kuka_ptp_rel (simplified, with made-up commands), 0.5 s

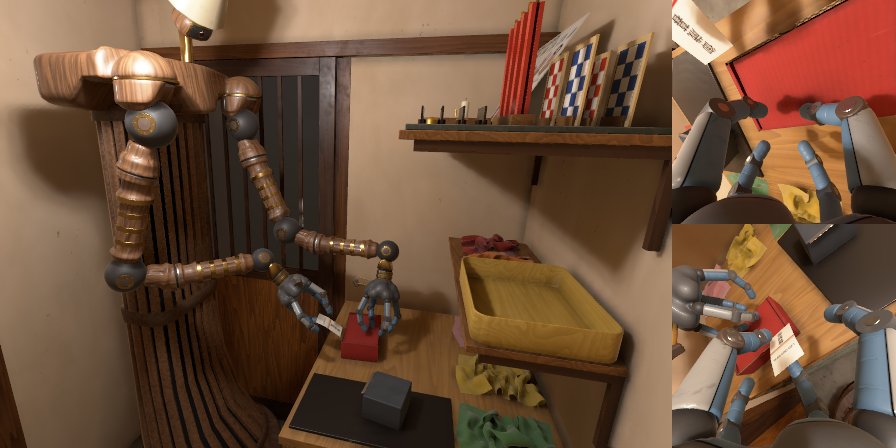R joints -24 -21 -19 113 -40 -56 -135, 476 17 977, 73 5 -68, -67 -7 -74, 41, tips 0 -37 184, 85 0 179, -6 24 182, -85 0 179. L joints -7 20 3 72 19 -93 -55, 668 94 916, -5 -34 -94, -51 82 -26, 69, tips 0 44 178, 45 0 179, 0 -45 179, -45 0 179. Torso joints 644. Base. Camera 815 -1073 1624, -25 93 -26, 97 26 2

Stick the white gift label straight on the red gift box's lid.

R: GRIP(33.3)
R: SET_middle({middle_x 15.8, middle_y -9.9, middle_z -1.0})
L: GRIP(77.1)
L: SET_thumb({thumb_x 0.0, thumb_y 1.0, thumb_z 0.3})
